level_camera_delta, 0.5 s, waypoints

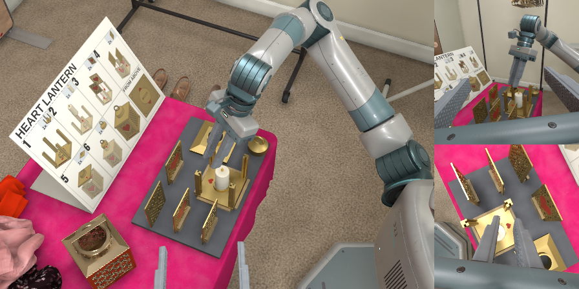R -4 997 631, -30 93 -20, -55 0 83, 24. L -22 834 328, -2 7 100, 99 -10 2, 128. Base. Camera 1150, 1 83 56, 100 -1 0

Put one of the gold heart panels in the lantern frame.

R397500534498434501500 L500500500500500500500 B500500500
